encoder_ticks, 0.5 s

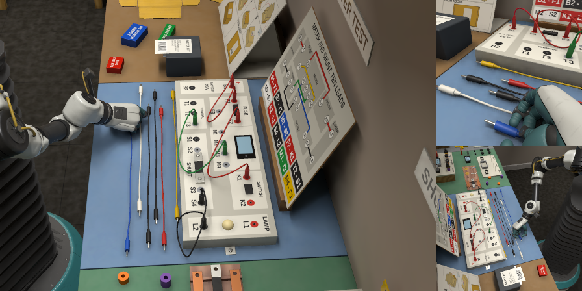R joints -47 41 110 -30 -28 127, 282 -389 -4, 45 31 -84, 60 -80 3, 8, tips 18 31 105, 18 64 108, 6 43 74, -10 40 66, -21 39 59. Torso joints 461. Base. Camera -711 -1221 1131, 63 34 -69, 50 -87 3
1508,2514,3300,1707,1726,3493,8,18,31,105,18,64,108,6,43,74,-10,40,66,-21,39,59,461,0,0,2048

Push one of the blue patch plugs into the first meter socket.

1510,2507,3295,1704,1729,3493,0,18,41,102,19,54,104,6,43,69,-10,40,61,-20,40,55,461,0,0,2048
